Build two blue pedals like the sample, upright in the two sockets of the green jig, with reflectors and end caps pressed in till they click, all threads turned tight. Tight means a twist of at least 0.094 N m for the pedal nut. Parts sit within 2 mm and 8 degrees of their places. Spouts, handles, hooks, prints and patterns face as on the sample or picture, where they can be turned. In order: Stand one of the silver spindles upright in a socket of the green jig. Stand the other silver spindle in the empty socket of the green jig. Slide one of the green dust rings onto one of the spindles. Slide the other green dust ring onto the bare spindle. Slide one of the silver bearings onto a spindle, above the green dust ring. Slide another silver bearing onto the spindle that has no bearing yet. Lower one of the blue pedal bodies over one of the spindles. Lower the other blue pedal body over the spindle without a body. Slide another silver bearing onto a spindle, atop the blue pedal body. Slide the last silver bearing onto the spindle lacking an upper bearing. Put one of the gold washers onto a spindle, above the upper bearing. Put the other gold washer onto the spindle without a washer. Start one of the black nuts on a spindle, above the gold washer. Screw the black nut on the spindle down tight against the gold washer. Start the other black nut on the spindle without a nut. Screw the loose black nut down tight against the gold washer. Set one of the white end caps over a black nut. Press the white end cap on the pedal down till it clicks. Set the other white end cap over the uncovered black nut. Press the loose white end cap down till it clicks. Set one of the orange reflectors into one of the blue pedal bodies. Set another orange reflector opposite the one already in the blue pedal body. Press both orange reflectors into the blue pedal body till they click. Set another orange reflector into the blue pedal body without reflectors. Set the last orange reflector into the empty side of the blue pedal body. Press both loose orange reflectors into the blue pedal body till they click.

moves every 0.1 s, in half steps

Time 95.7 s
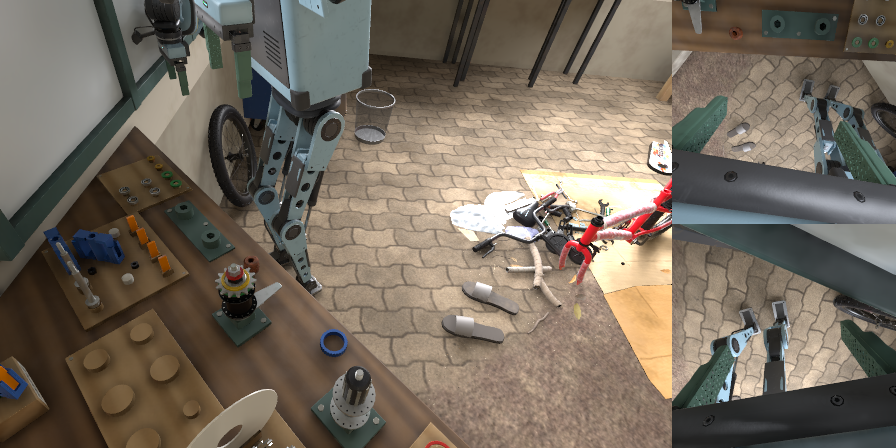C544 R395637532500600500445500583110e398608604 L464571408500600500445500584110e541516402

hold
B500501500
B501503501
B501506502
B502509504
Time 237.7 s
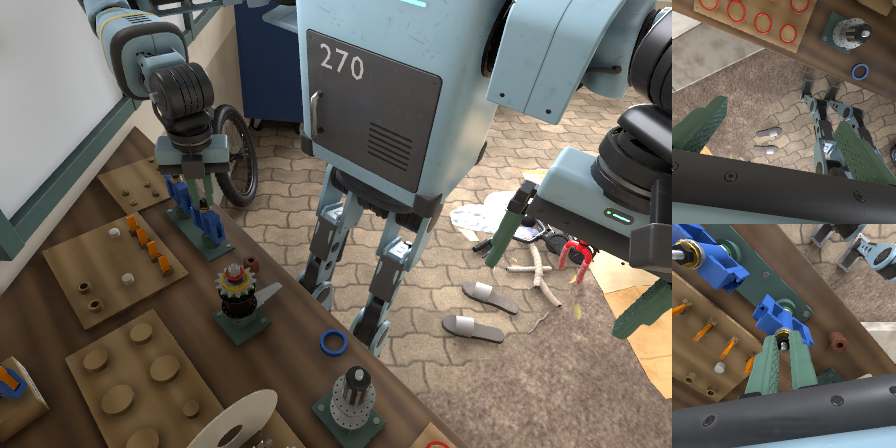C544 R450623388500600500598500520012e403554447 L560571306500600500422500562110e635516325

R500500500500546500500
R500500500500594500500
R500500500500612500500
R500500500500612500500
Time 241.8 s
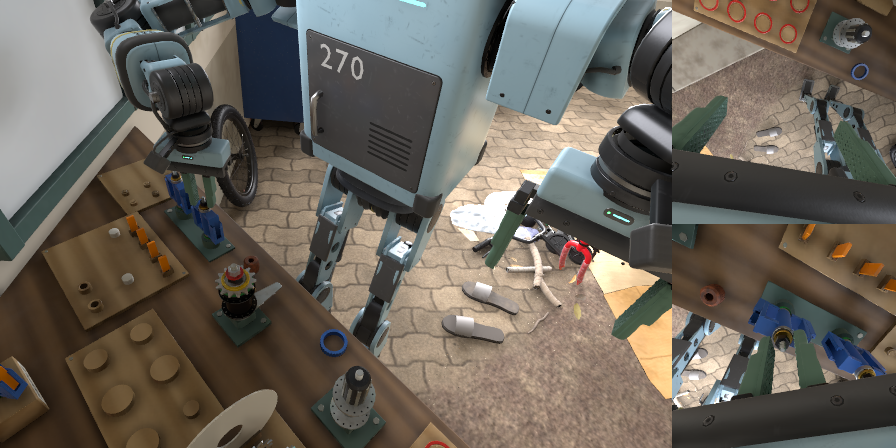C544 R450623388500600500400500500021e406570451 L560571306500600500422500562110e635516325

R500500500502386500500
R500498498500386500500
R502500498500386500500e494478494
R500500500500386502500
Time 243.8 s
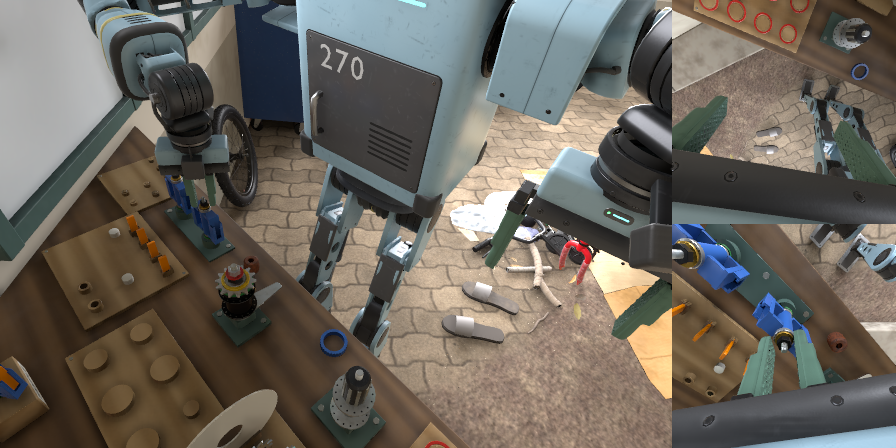C544 R450623388500600500598500520021e403554447 L560571306500600500422500562110e635516325

hold
hold
hold
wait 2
R500500500500548500500
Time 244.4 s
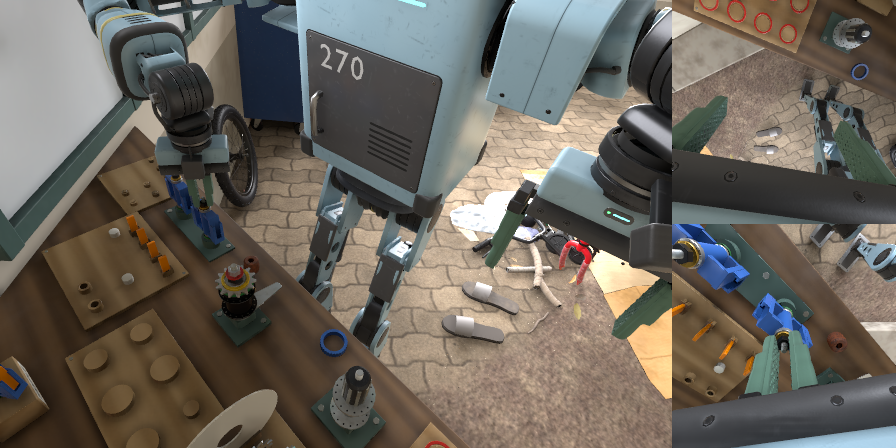C544 R450623388500600500598500520012e403554447 L560571306500600500422500562110e635516325

R500500500500594500500
R500500500500612500500
R500500500500612500500
R500500500500614500500
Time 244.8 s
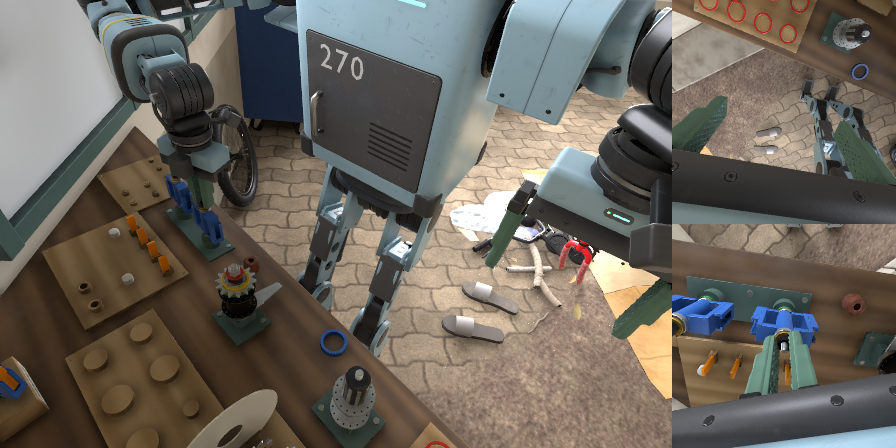C544 R450623388500600500590500457012e403558448 L560571306500600500422500562110e635516325

R498500500500614500500
R500500500500614500500e502510504
R500500500500612500500
R500500500500612500500
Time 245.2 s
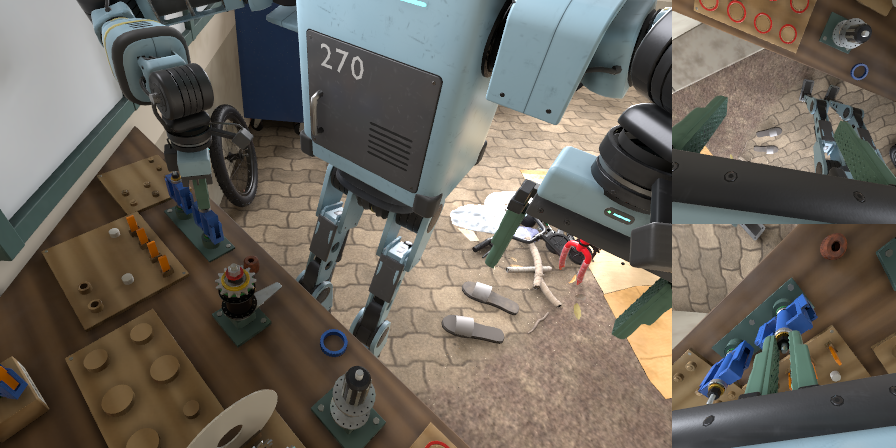C544 R450623388500600500529500404012e404561449 L560571306500600500422500562110e635516325

R500500500500614500500
R498500500500614500500
R500500500498614500500
R500500500500612500500e502514504
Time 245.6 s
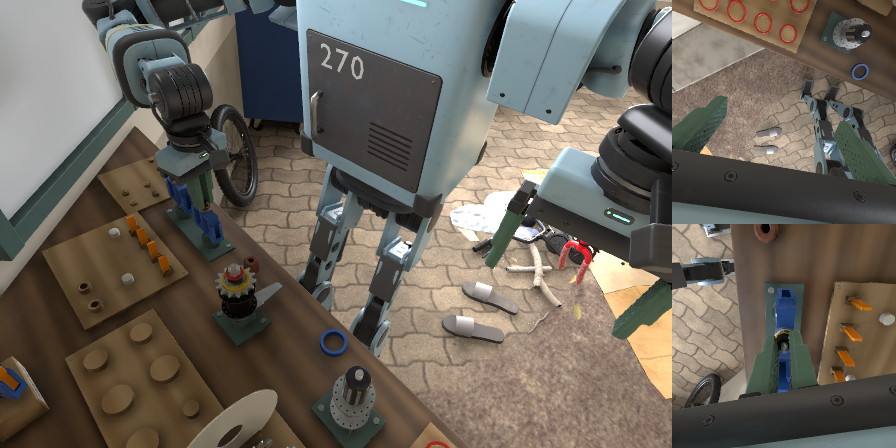C544 R450623388500600500439500421012e405565450 L560571306500600500422500562110e635516325

R500500500500612500500
R500500500500614500500
R500500500500614500500
R498500500500614500500
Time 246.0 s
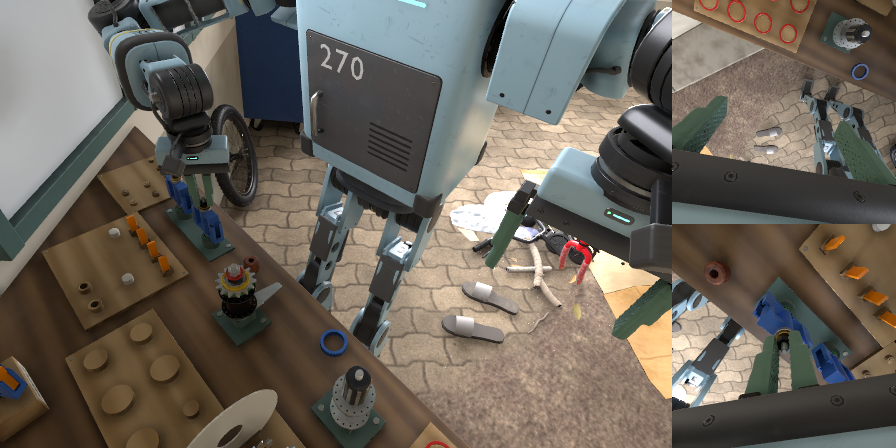C544 R450623388500600500400500491012e406569451 L560571306500600500422500562110e635516325

R498500500500614500500e504514504
R500500500498614500500
R500500500498612500500
R500500500500614500500
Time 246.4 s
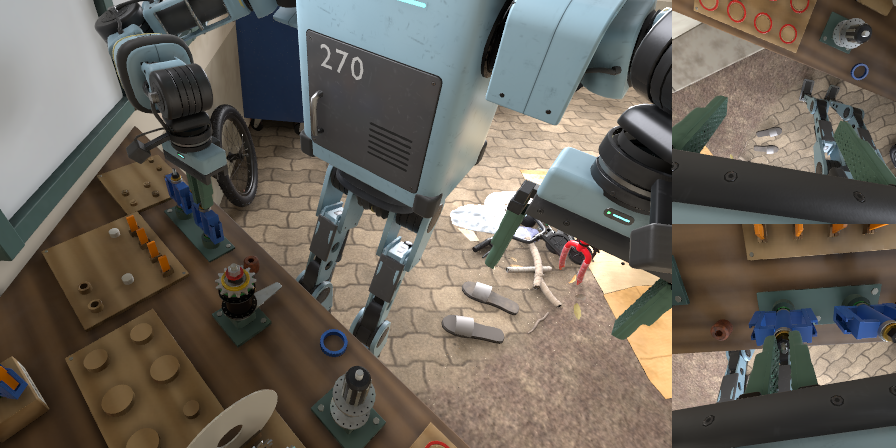C544 R450623388500600500420500561012e407573452 L560571306500600500422500562110e635516325

R500500500500612500500
R500500500500614500500e508518504
R500500500500610500500
R500500500500592500500
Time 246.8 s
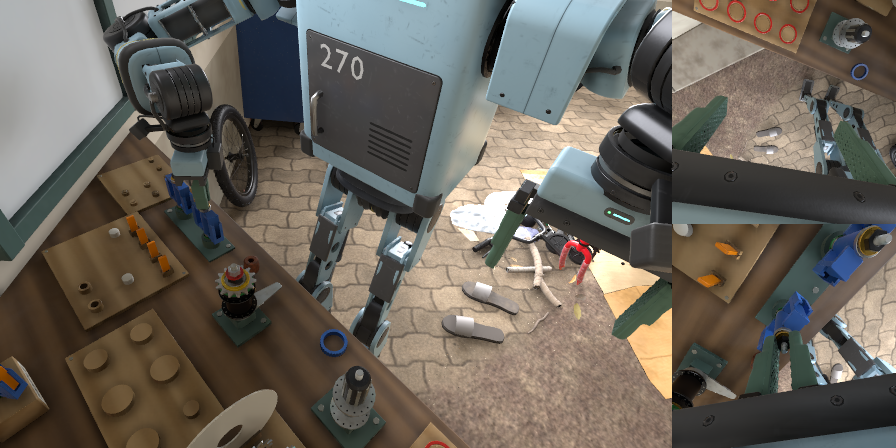C544 R450623388500600500501500600012e409577452 L560571306500600500422500562110e635516325

R500500500498568500510
R500500500498536500509
R498500500500512500500
hold
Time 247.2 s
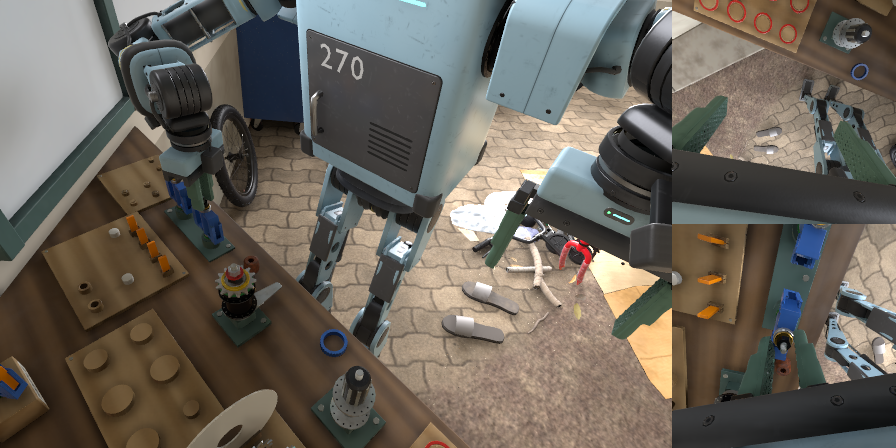C544 R450623388500600500532500595021e411580453 L560571306500600500422500562110e635516325

hold
hold
R502500500500454500500
R502500500500406500500
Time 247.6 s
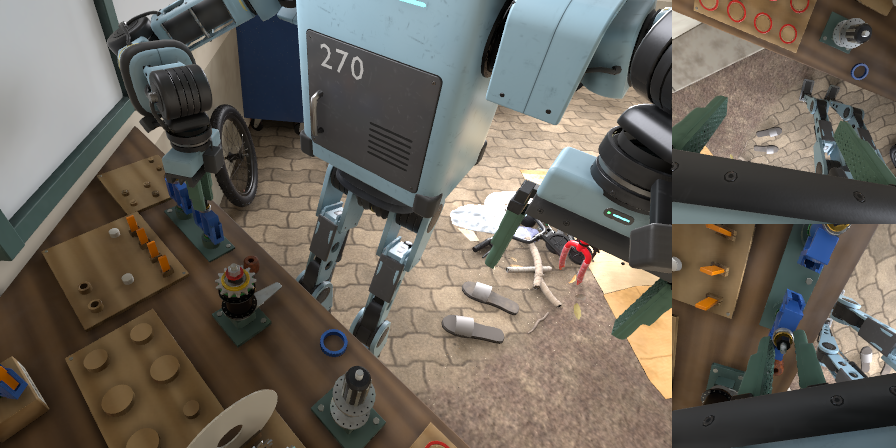C544 R450624388500600500510500599021e410579453 L560571306500600500422500562110e635516325

R500500500500388500500e486472496
R500500500500388502500
R500500500500388502500
R500500500500386500500
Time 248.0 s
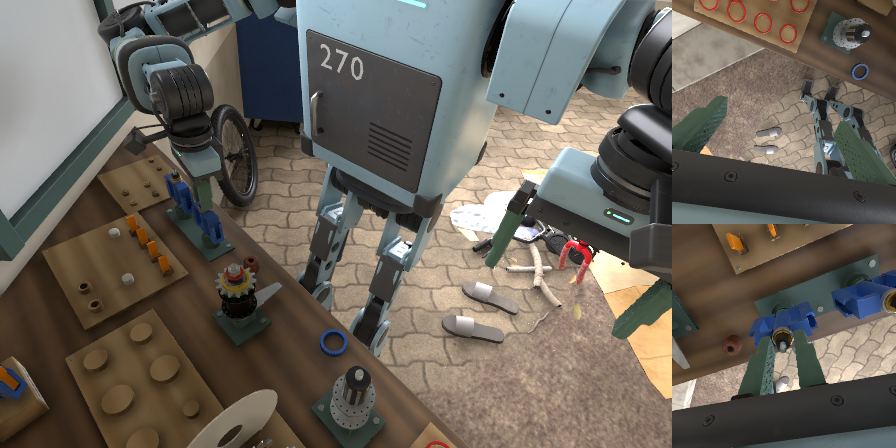C544 R450624388500600500433500574021e408574452 L560571306500600500422500562110e635516325

R500500500502386500500
R500500500500388500500
R500500500500386500500e492474496
R500500500500386502500
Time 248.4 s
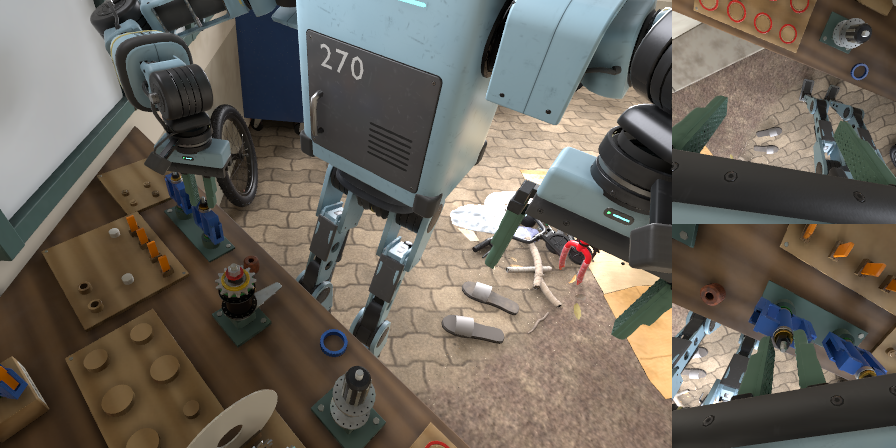C544 R450624388500600500400500500021e406570451 L560571306500600500422500562110e635516325

R500498500500388502500
R500500500502386500500
R500500500502386500500
R500500500500386500500
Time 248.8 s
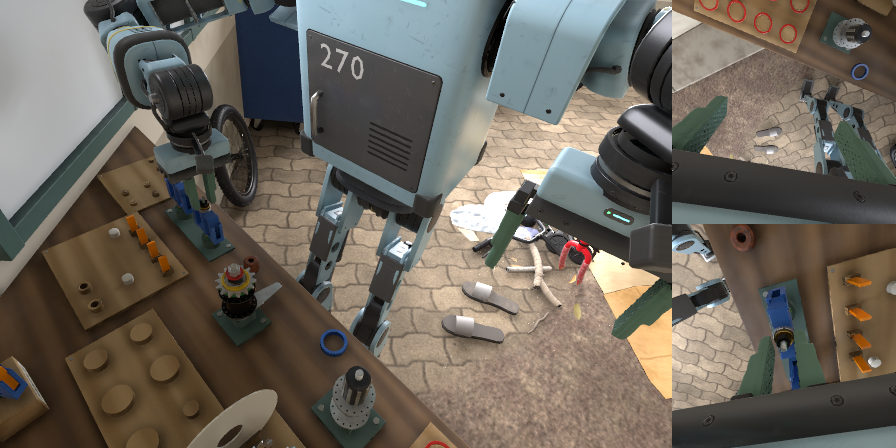C544 R450624388500600500426500433021e405566450 L560571306500600500422500562110e635516325

R500500500500388500500e494478494
R500500500500388502500
R500500498500386502500
R500498500500386500500
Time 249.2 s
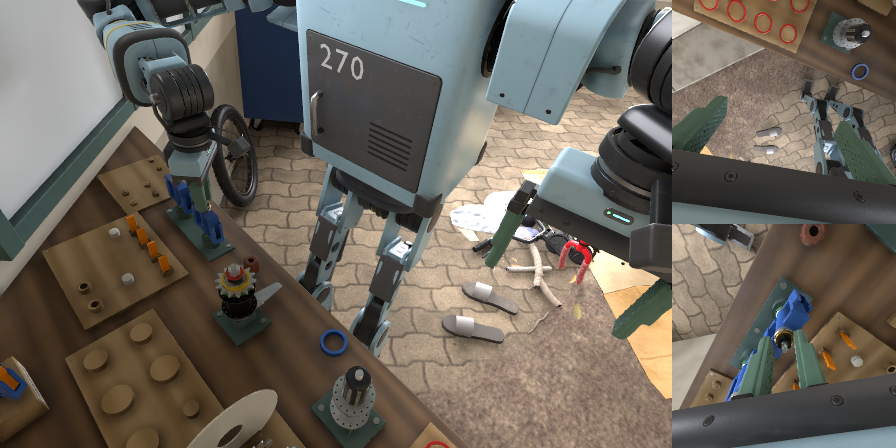C544 R450624388500600500510500401021e404562449 L560571306500600500422500562110e635516325

R500498500500386500500
R500500500500388500500
R500500500500388500500e496480492
R500500500500386502500
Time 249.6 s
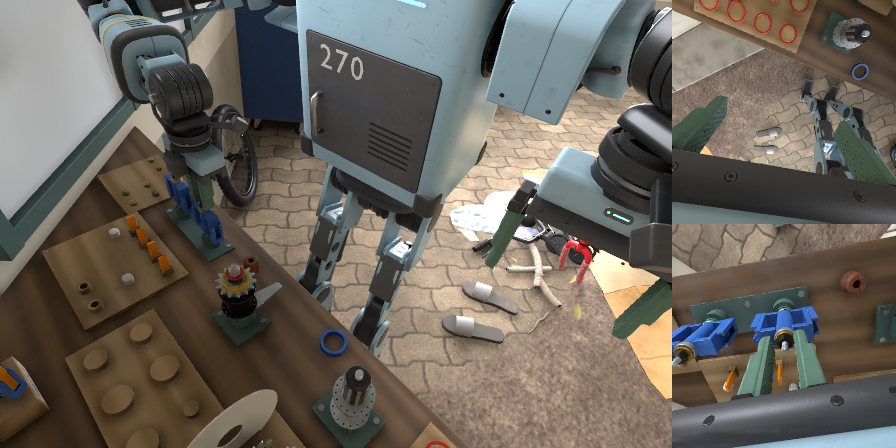C544 R450624388500600500574500432021e403558448 L560571306500600500422500562110e635516325

R500500500500386502500
R500498500500390500500
R502500500502410500500
R500500500500432500500
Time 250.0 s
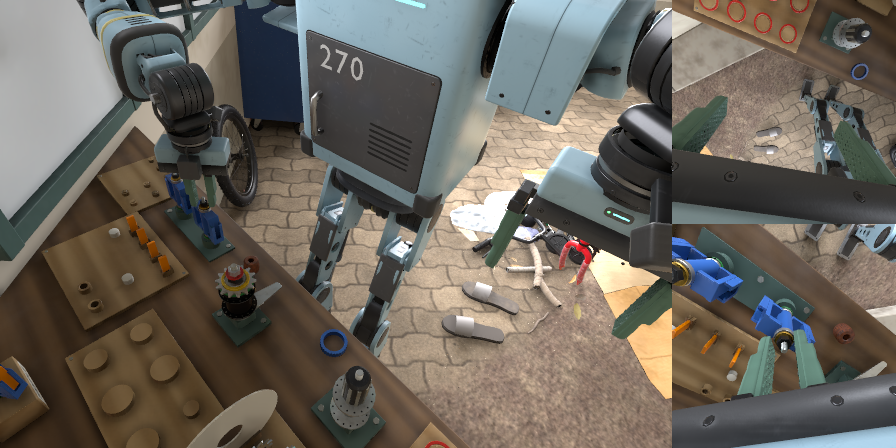C544 R450623388500600500600500503021e403555447 L560571306500600500422500562110e635516324

R500502500500462500500
hold
hold
R500498500500500500479
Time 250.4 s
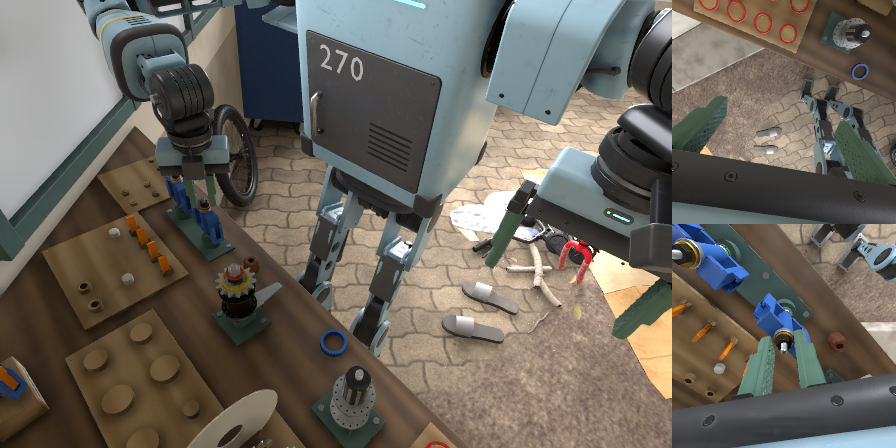C544 R450624388500600500598500520021e403555447 L560571306500600500422500562110e635516324

hold
hold
hold
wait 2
R500500500500546500500
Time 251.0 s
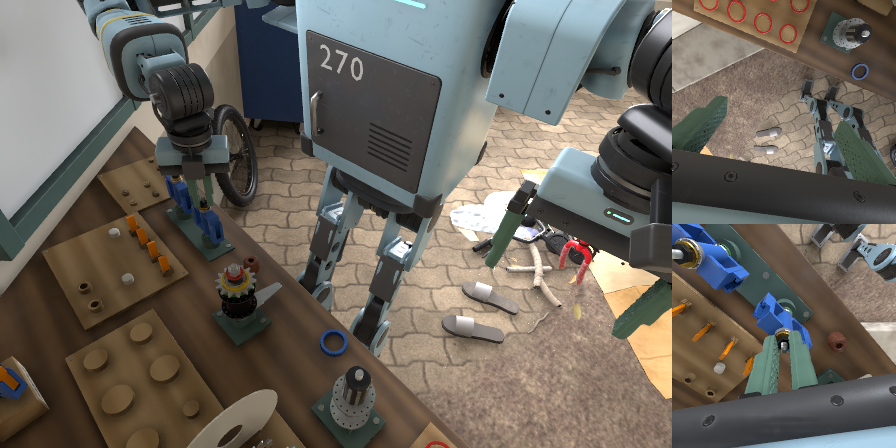C544 R450623388500600500598500520012e403555447 L560571306500600500422500562110e635516324

R500500500500590500500e502506502
R500500500500608500500
R500500500500608500500
R500500500500610500500
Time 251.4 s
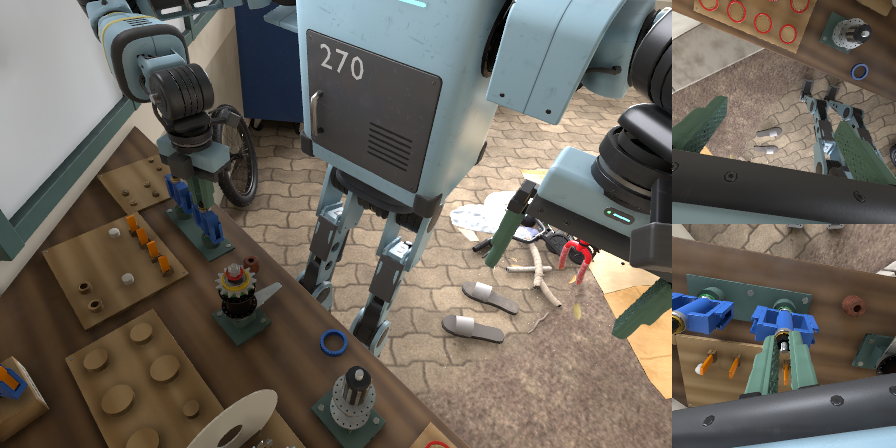C544 R450623388500600500591500459012e403557447 L560571306500600500422500562110e635516325

R498500500500610500500
R498500500500610500500
R500500500498610500500e502512504
R500502500498610500500
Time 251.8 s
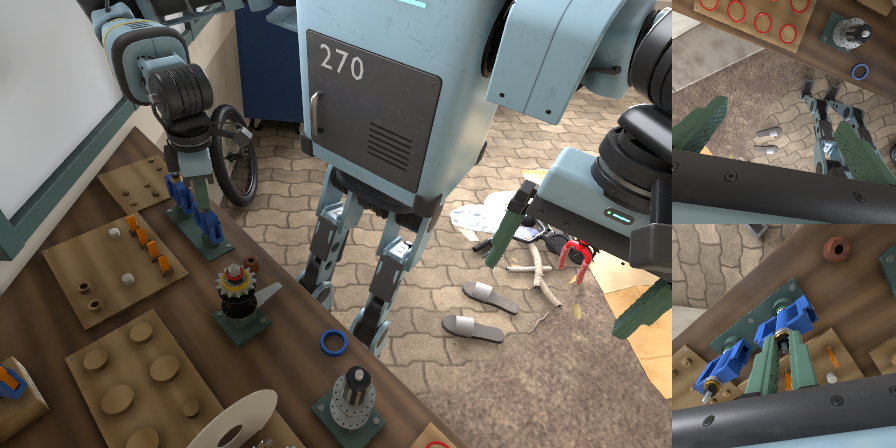C544 R450623388500600500524500403012e404561449 L560571306500600500422500562110e635516325

R500502500500610500500
R500502500500610500500
R500500500500610500500
R500500500500610498500
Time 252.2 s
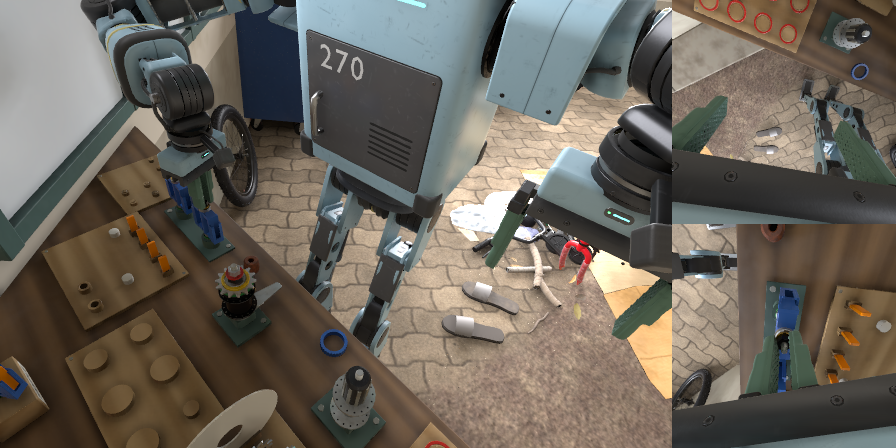C544 R450624388500600500455500411012e405565449 L560571306500600500422500562110e635516324

R500502500498608500500e504512504
R500502500500608500500
R500502500500610500500
R498502500500610500500
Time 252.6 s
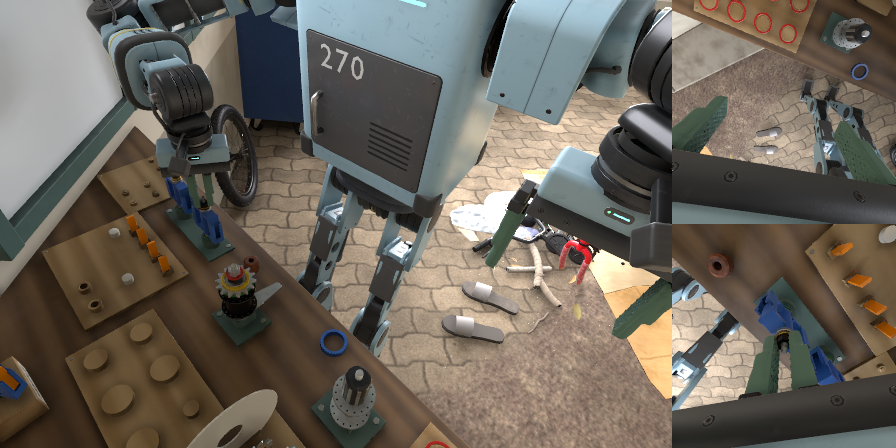C544 R450624388500600500402500481012e406568450 L560571306500600500422500562110e635516325

R498500500498608500500
R498500500500610500500
R500502500500610500500e506514504
R500502500500610500500
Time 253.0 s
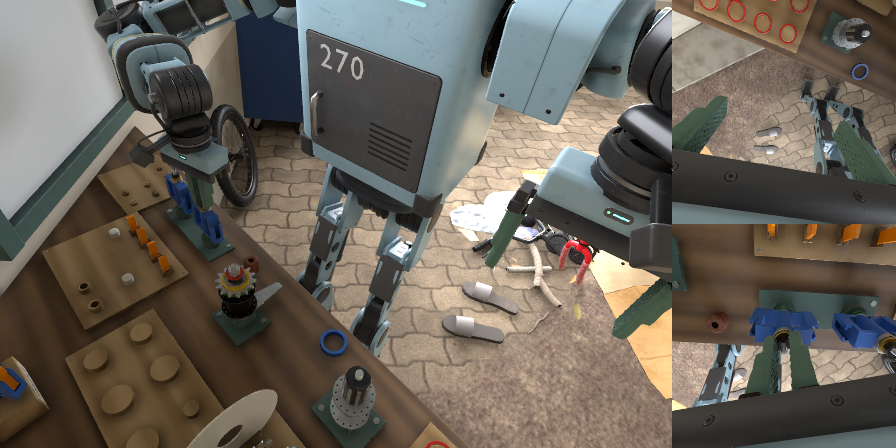C544 R450624388500600500418500558012e407572451 L560571306500600500422500562110e635516325

R500502500498608500500
R500502500500598500500
R500500502500588500500
R500500500500576500500
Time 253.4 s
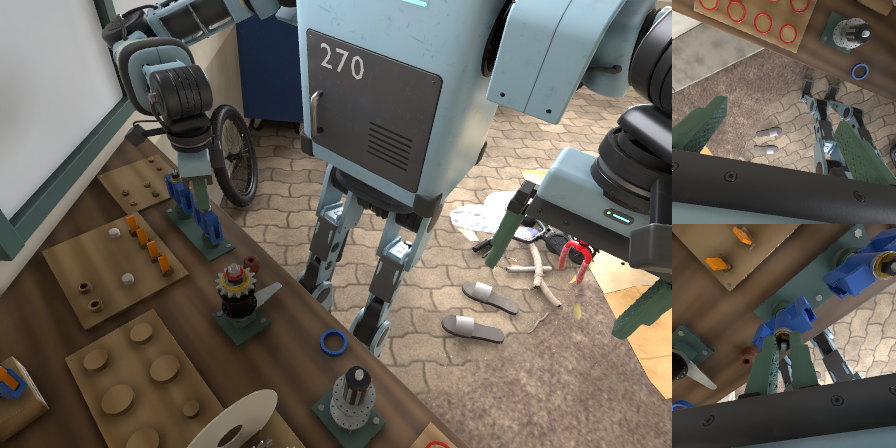C544 R450624388500600500477500597014e409576452 L560571306500600500422500562110e635515325

R500500500500562500500e502508502
R500500500500536500500
hold
hold
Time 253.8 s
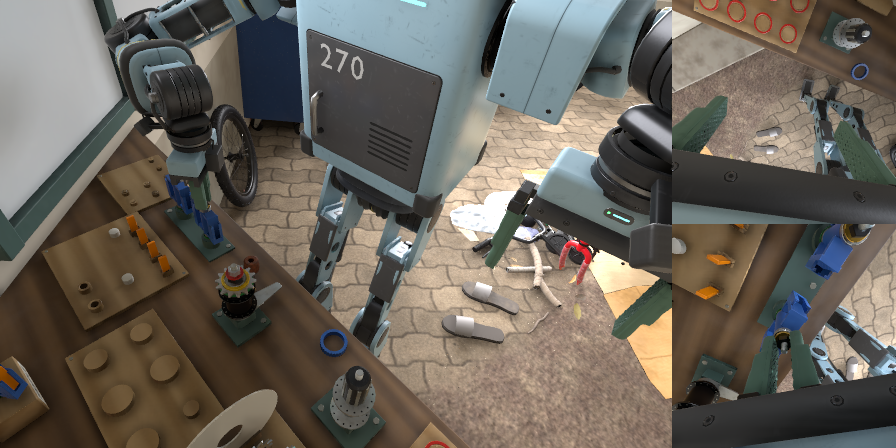C544 R450624388500600500506500600014e410577452 L560571306500600500422500562110e635516325

R500500500500500500510
R500500500500500500508
hold
hold
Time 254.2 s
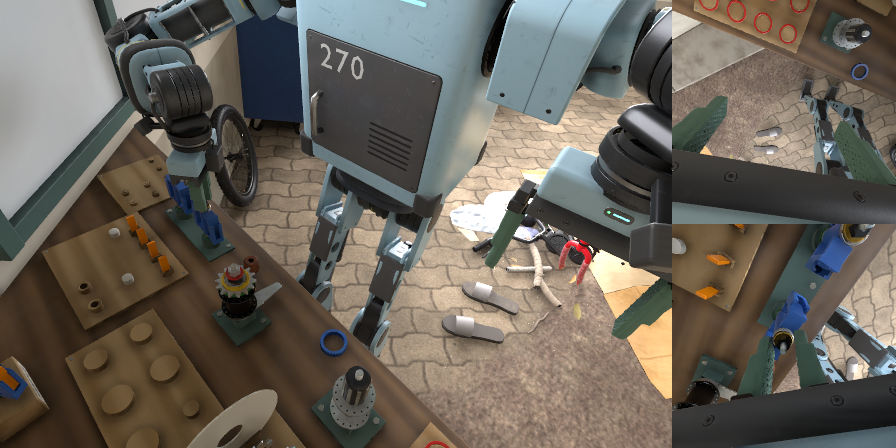C544 R450624388500600500506500600022e410577452 L560571306500600500422500562110e635516325

hold
hold
R478494501500494500500
R452490500500488500500
R422496500500482500500
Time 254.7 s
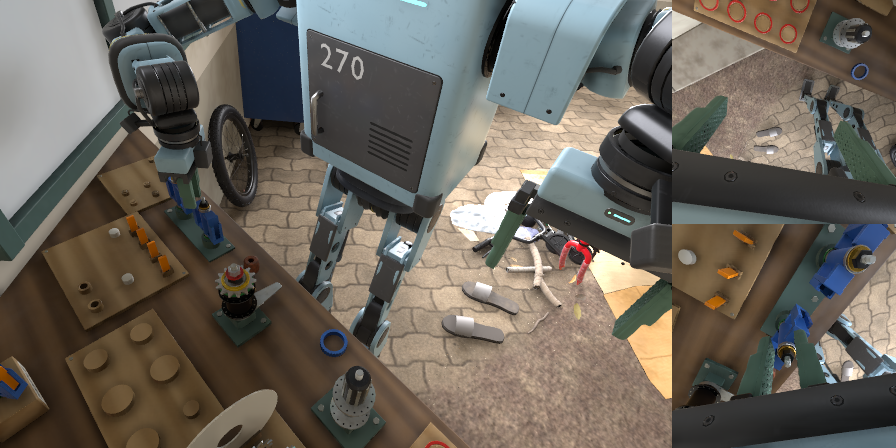C544 R443622388500600500500500600022e408575455 L560571306500600500422500562110e635516325

R404508501500476500506
R396518501500474500500
R396524501500476500500
R400530501500476500500
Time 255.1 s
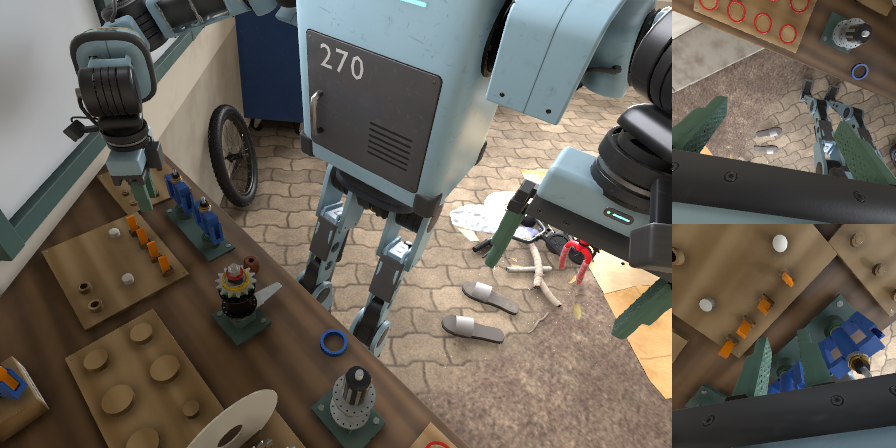C544 R424626388500600500484500599028e406571463 L560571306500600500422500562110e635516325

R402540501500474500500
R410552499500474500500
R422562502500476500500
R450560500500482502500
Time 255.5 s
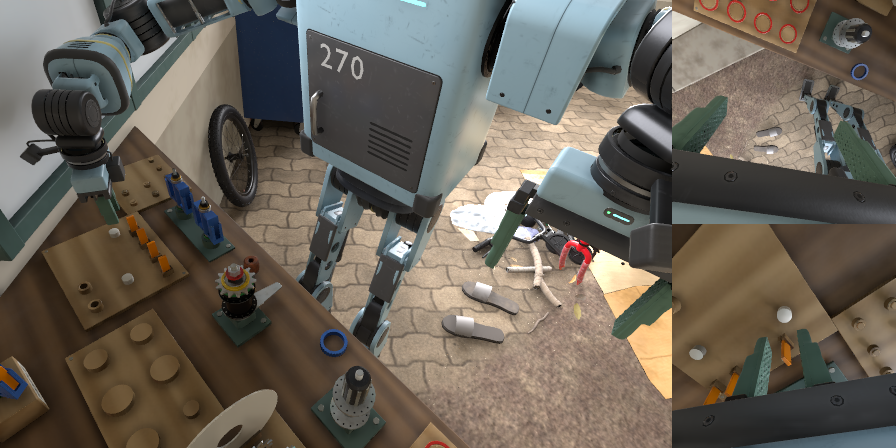C544 R403638389501600501465500594028e406571465 L560571306500600500422500562110e635516325

R476550499498486502500
R492528500
R498508500500498500500
hold
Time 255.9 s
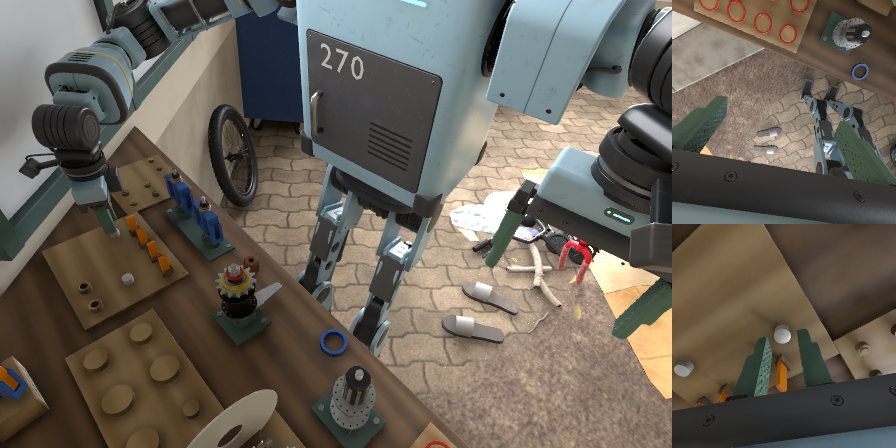C544 R401643389500600500460500592028e407573464 L560571306500600500422500562110e635516325

hold
hold
R502512500e498498496
R502522498
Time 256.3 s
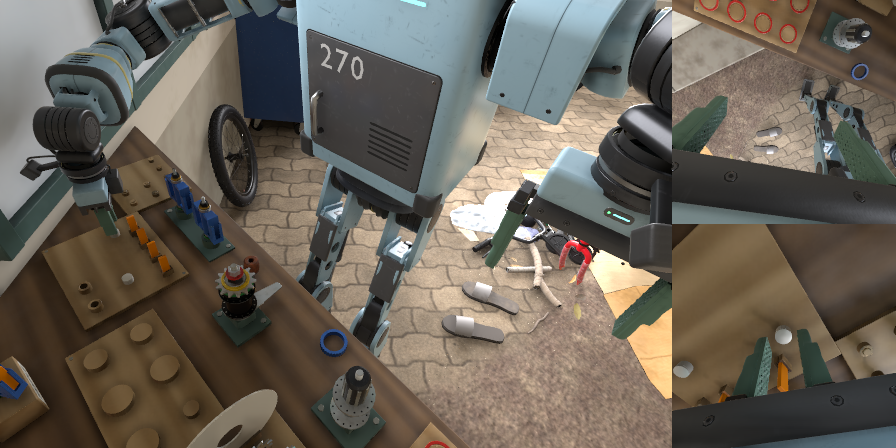C544 R401645389500600500460500592028e407573464 L560571306500600500422500562110e635516325

R502522498500498500500
R500516498
R500512500
hold
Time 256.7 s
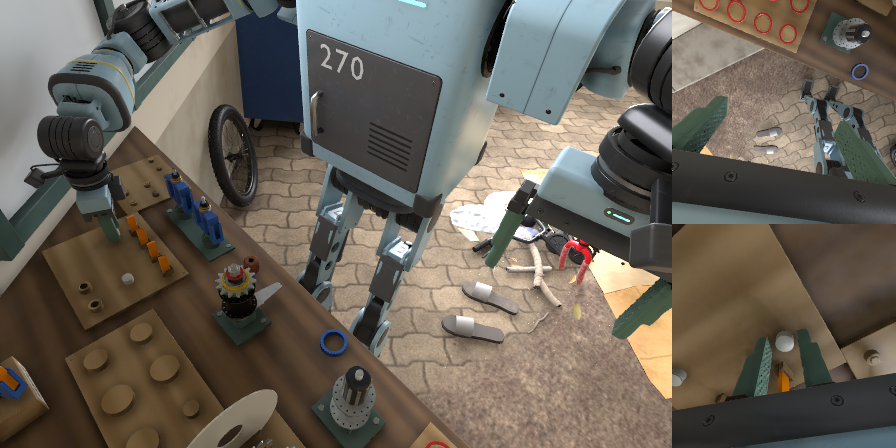C544 R402648389500600500460500591028e407574463 L560571306500600500422500562110e635516325

R500502500
R500500500500500500472
hold
R500500500
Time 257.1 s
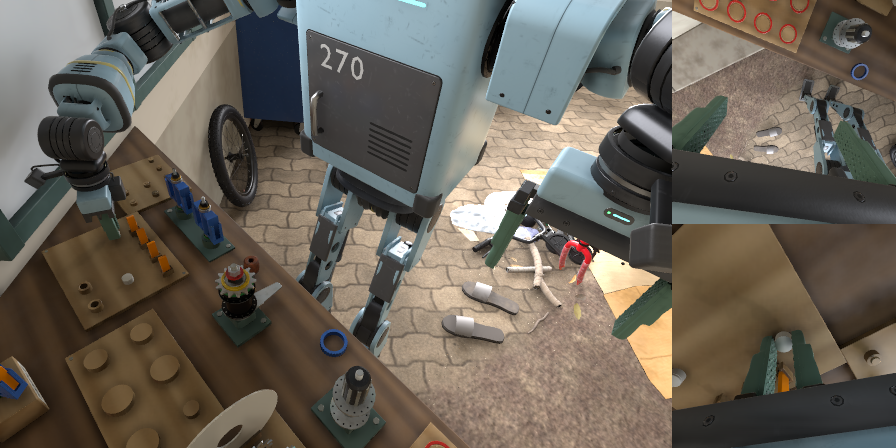C544 R402648389500600500460500591017e407574463 L560571306500600500422500562110e635516325

hold
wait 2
R502474502
R506446504
R514420508
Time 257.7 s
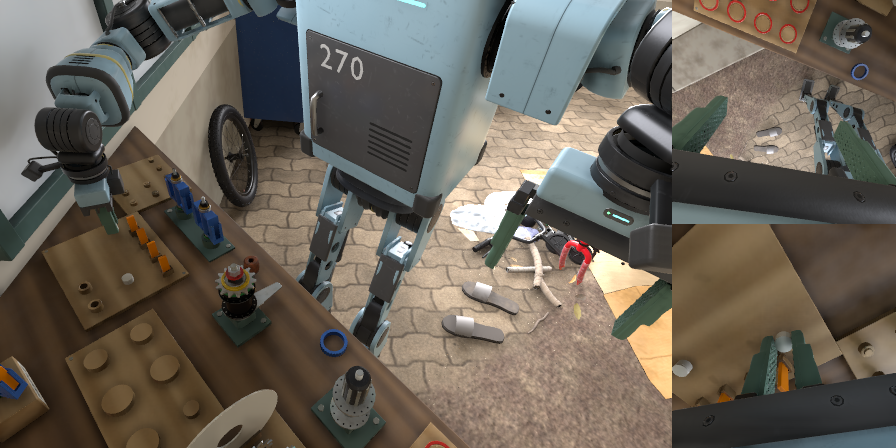C544 R402644389500600500460500591017e406572464 L560571306500600500422500562110e635516325

R525412519
R539410527500502500500
R551418536
R561430540
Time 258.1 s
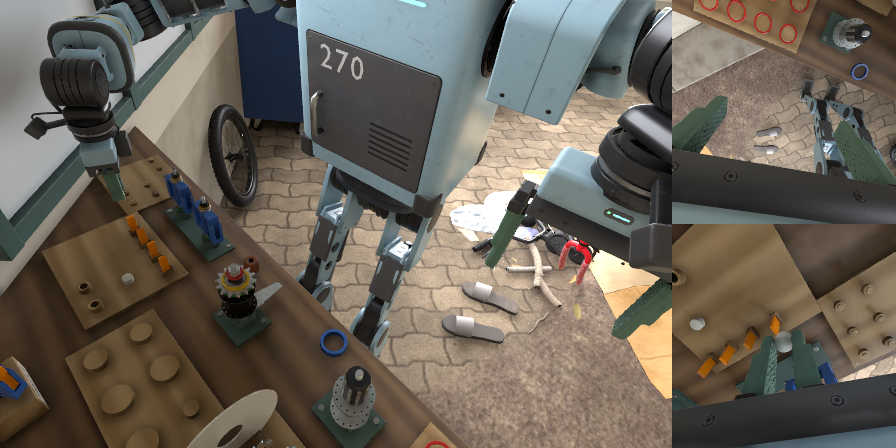C544 R409626393500600499460500592017e404566471 L560571306500600500422500562110e635516325

R567440546e495470532
R572450550502500500500
R572460550
R561478540
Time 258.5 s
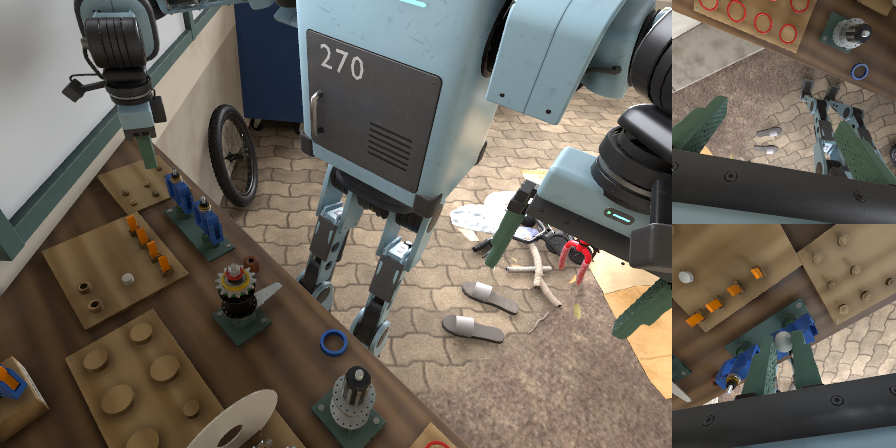C544 R425612404499600500460500592017e404561478 L560571306500600500422500562110e635516325

R545490529
R524498515
R508500504
hold
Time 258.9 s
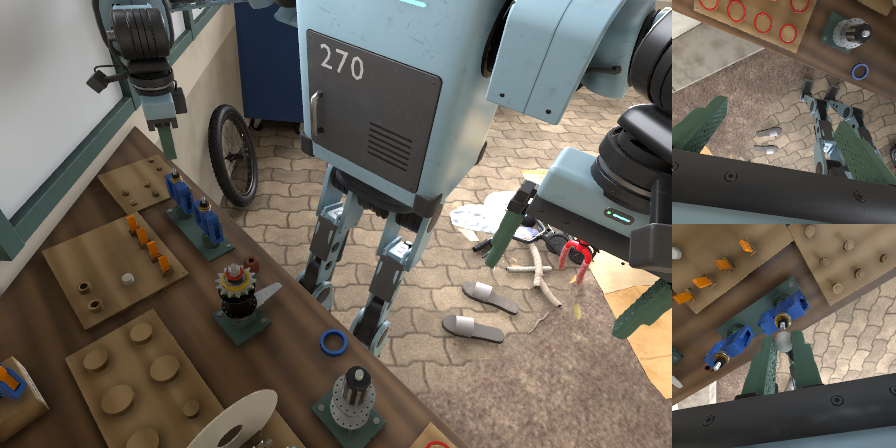C544 R431611408500600500461500592017e404560479 L560571306500600500422500562110e635516325

hold
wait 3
R500522498
R500542498
R500546498
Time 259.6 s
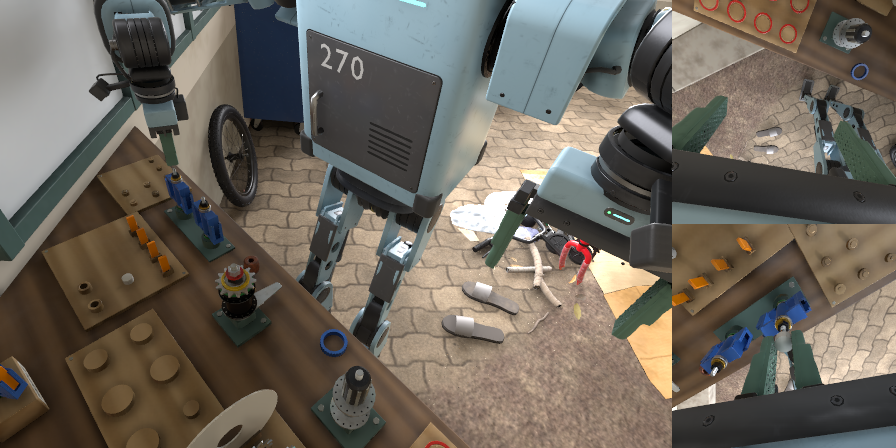C544 R431616408500600501461500592017e404562479 L560571306500600500422500562110e635516325

R500534498
R500518500
hold
hold
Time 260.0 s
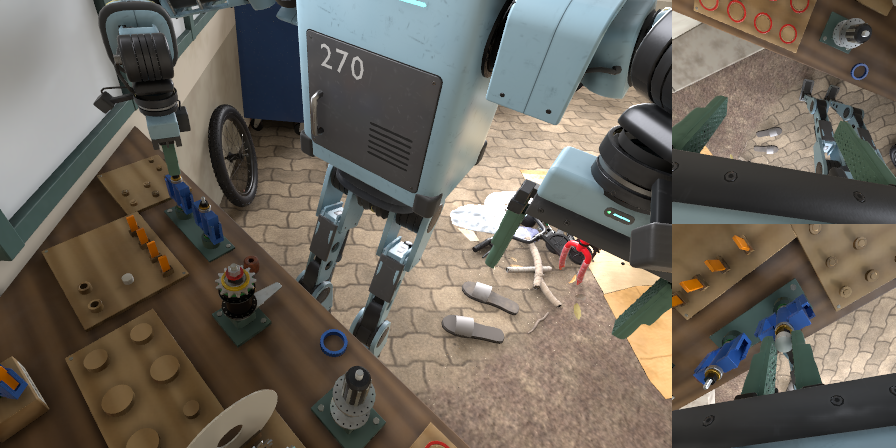C544 R432620407500600500460500592017e405564479 L560571306500600500422500562110e635516325

hold
R500502502500500500511
hold
R500502500
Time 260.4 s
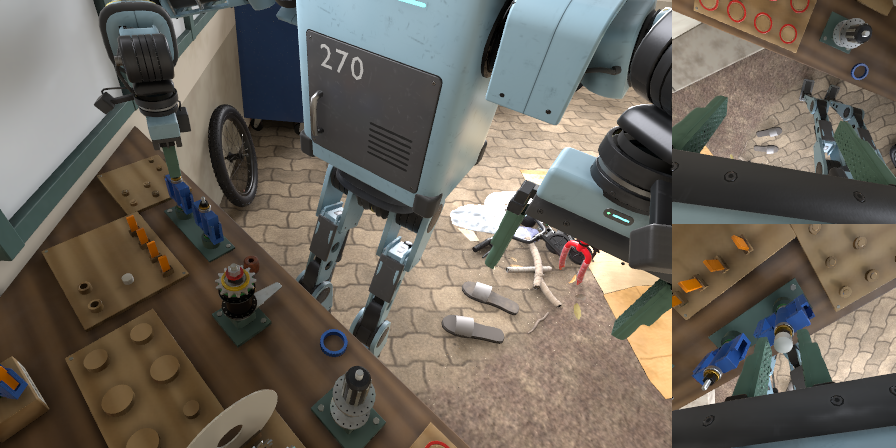C544 R431620407500600500460500592028e405564480 L560571306500600500422500562110e635516325

hold
hold
hold
R500486500
R500476500500500500472
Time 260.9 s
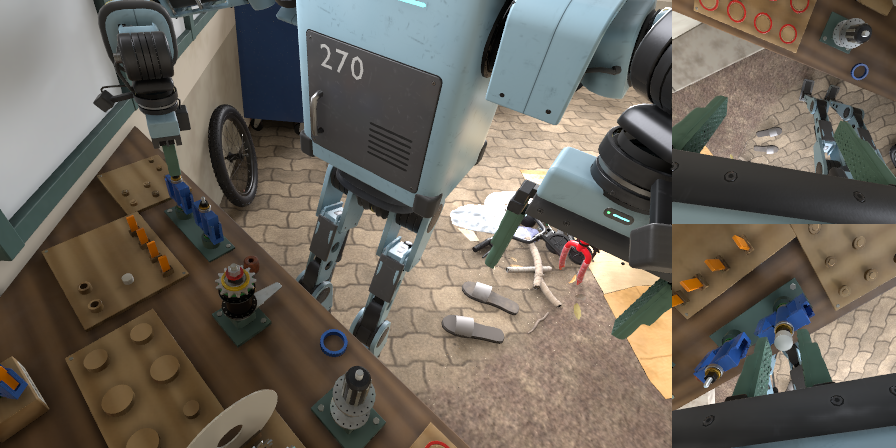C544 R432618407500600500460500592028e405564479 L560571306500600500422500562110e635516325

R500480500
hold
hold
hold
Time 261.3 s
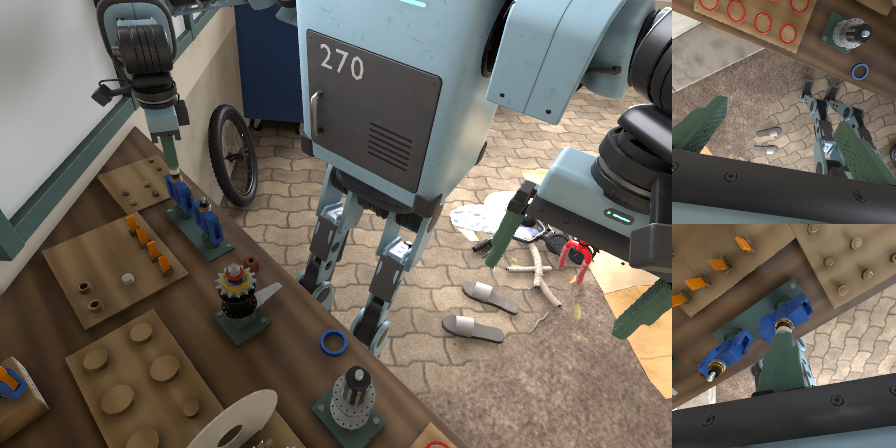C544 R432617407500600500460500592000e405563479 L560571306500600500422500562110e635516325

hold
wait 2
R500510500
R500520500
R500526500
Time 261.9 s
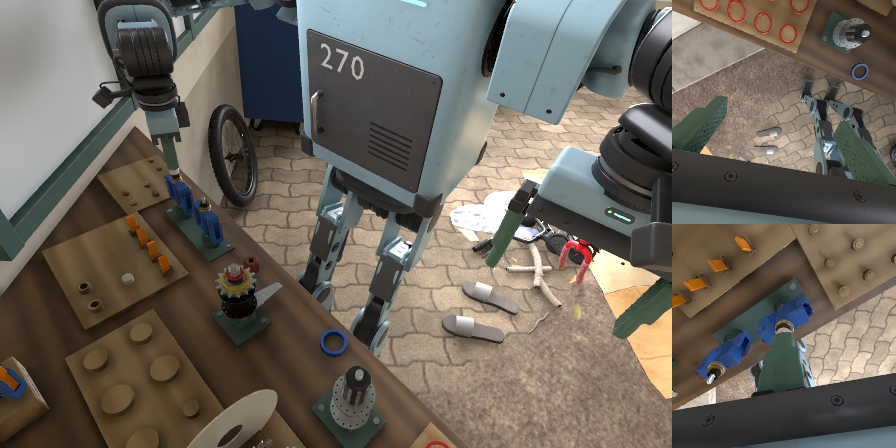C544 R432618407500600500460500592000e405563479 L560571306500600500422500562110e635516325

R500532502
R500532502
hold
hold
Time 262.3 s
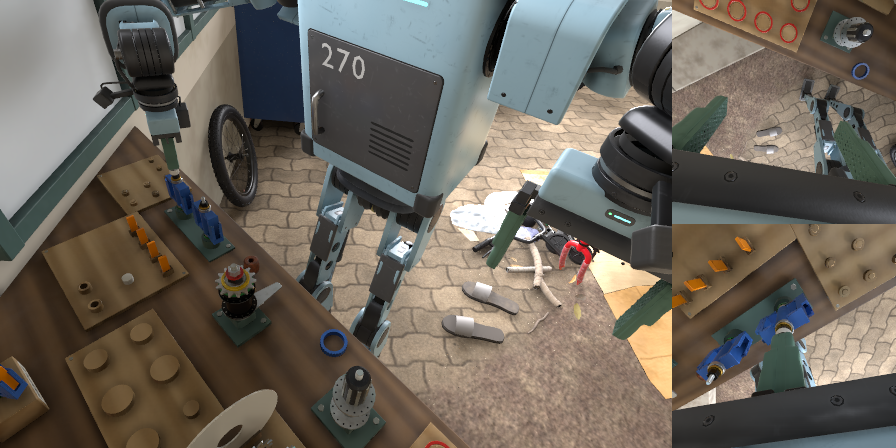C544 R432618407499600500460500592000e405563480 L560572306500600500422500562110e635515325

hold
R500512502
R498494498
R493488478
